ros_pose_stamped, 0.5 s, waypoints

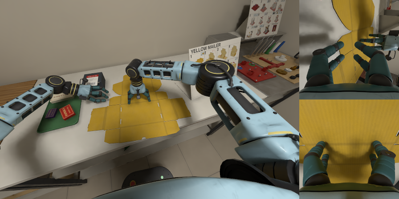R 535 -20 23, 3 0 -100, 3 100 0, 110, tips 19 -63 131, 19 63 131, -19 63 131, -19 -63 131. L 568 179 53, 9 -79 -61, -15 -61 78, 24, tips 19 20 131, 19 -20 131, -19 -20 131, -19 20 131. Base. Head -10 50. Camera 131 -12 502, 62 -12 -77, -18 -98 0
right_pose: {position: {x: 0.5347, y: -0.0203, z: 0.0227}, orientation: {x: 0.015, y: 1.000, z: -0.002, w: 0.016}}
right_gripper: {position: 0.1097}
right_thumb: {thumb_x: 0.0186, thumb_y: -0.0630, thumb_z: 0.1311}
right_index: {index_x: 0.0186, index_y: 0.0629, index_z: 0.1313}
right_middle: {middle_x: -0.0186, middle_y: 0.0629, middle_z: 0.1313}
right_ring: {ring_x: -0.0186, ring_y: -0.0629, ring_z: 0.1313}
left_pose: {position: {x: 0.5685, y: 0.1792, z: 0.0528}, orientation: {x: 0.895, y: -0.047, z: 0.072, w: 0.437}}
left_gripper: {position: 0.0237}
left_thumb: {thumb_x: 0.0186, thumb_y: 0.0202, thumb_z: 0.1309}
left_index: {index_x: 0.0186, index_y: -0.0198, index_z: 0.1309}
left_middle: {middle_x: -0.0186, middle_y: -0.0198, middle_z: 0.1309}
left_ring: {ring_x: -0.0186, ring_y: 0.0197, ring_z: 0.1309}
base: {forward: 0.0000, left: 0.0000, turn_left: 0.000}
head: {pan: -0.182, tilt: 0.878}

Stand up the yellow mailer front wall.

right_pose: {position: {x: 0.5327, y: -0.0200, z: 0.0067}, orientation: {x: 0.014, y: 1.000, z: -0.001, w: 0.018}}
right_gripper: {position: 0.1102}
right_thumb: {thumb_x: 0.0186, thumb_y: -0.0634, thumb_z: 0.1312}
right_index: {index_x: 0.0186, index_y: 0.0636, index_z: 0.1317}
right_middle: {middle_x: -0.0186, middle_y: 0.0636, middle_z: 0.1317}
right_ring: {ring_x: -0.0186, ring_y: -0.0635, ring_z: 0.1317}
left_pose: {position: {x: 0.5665, y: 0.1796, z: 0.0508}, orientation: {x: 0.895, y: -0.047, z: 0.072, w: 0.438}}
left_gripper: {position: 0.0233}
left_thumb: {thumb_x: 0.0186, thumb_y: 0.0200, thumb_z: 0.1315}
left_index: {index_x: 0.0186, index_y: -0.0197, index_z: 0.1313}
left_middle: {middle_x: -0.0186, middle_y: -0.0197, middle_z: 0.1313}
left_ring: {ring_x: -0.0186, ring_y: 0.0196, ring_z: 0.1313}
